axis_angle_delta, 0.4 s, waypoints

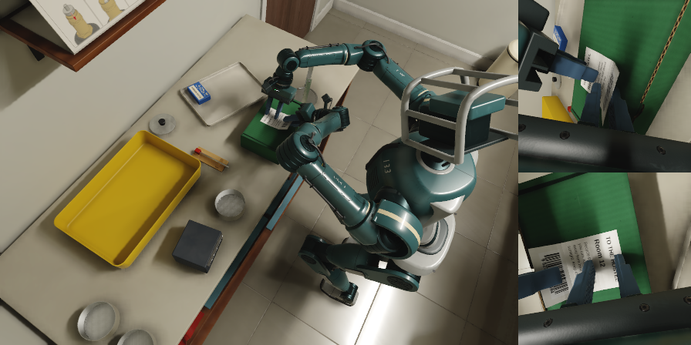R 546 -54 90, -1 35 -94, 100 5 0, 28. L 476 -53 97, 79 5 -62, -62 -4 -79, 12. Base. Camera 199 660 1071, 22 -43 -88, -84 -54 5

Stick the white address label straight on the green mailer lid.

right position: -0.1 0.1 -0.7; rotation: -0.31 0.94 0.16 0.5; gripper: 2.8
left position: -2.6 0.2 0.4; rotation: -0.17 0.41 -0.90 2.0
base: 0.0 0.0 0.0
